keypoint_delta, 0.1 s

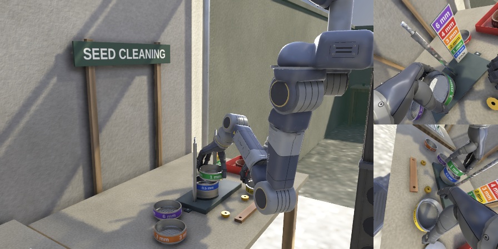R 299 501 1231, 0 100 0, -94 0 -34, 96, tips 15 -19 120, 21 113 120, 4 113 122, -12 114 118, -28 110 98. L 103 440 1167, -1 100 -1, 64 0 -77, 96, tips 15 10 123, 21 -103 125, 4 -100 126, -12 -97 122, -27 -96 107. Base. Camera 561, 0 21 98, 100 0 0

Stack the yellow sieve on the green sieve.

R500499500499501500500501498t500500500i500500499m500500500l500500500 L477502512491500513509499491t499465502i498522504m501520500r501507501l500499499 B500500500
